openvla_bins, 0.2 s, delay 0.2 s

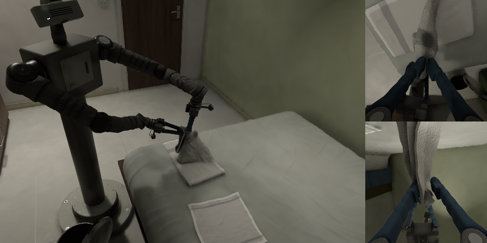R -7 59 1511, 97 24 9, 3 -46 89, 20. L 37 40 1475, -19 80 57, -6 57 -82, 3. Camera 1717, 4 -82 -57

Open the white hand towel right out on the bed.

129 129 126 128 128 128 0 128 128 128 128 128 128 0
